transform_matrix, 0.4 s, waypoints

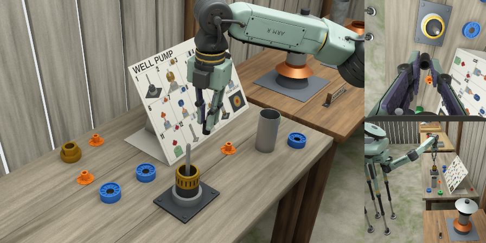R 733 212 233, -1 0 -100, 95 32 -1, 16. Base. Camera 184 761 740, 63 -54 -56, -65 -76 2
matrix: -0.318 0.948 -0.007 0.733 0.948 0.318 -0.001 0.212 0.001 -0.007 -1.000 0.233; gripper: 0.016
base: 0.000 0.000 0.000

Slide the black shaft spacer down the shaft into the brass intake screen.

matrix: -0.366 0.931 0.002 0.740 0.931 0.366 0.001 0.262 0.000 0.003 -1.000 0.232; gripper: 0.009
